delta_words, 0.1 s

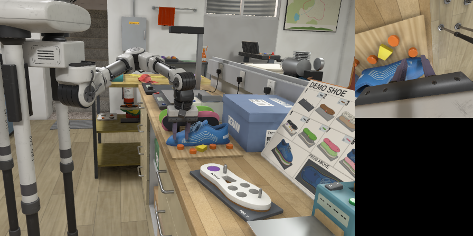R 27 382 1110, -3 99 17, -98 1 -18, 36. Base. Camera 445, 1 27 96, 100 -4 0

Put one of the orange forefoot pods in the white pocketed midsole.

R down 2 near 1 B500500500
